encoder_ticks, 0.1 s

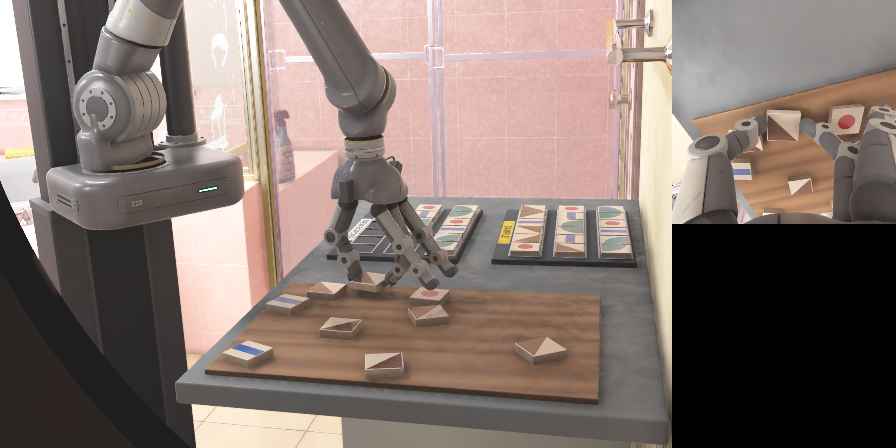R joints -34 23 -2 126 -7 34 1, 424 233 45, 2 1 -100, 93 37 2, 43, tips 0 -35 176, 30 115 165, 0 31 178, -30 115 165. Torso joints 714. Base. Camera 1471 -527 472, -80 53 -26, 57 82 -6
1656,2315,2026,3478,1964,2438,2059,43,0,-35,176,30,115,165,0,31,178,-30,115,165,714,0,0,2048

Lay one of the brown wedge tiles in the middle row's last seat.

1613,2280,2030,3478,1941,2481,2085,28,0,-32,175,30,115,165,0,25,177,-30,115,165,714,0,0,2048
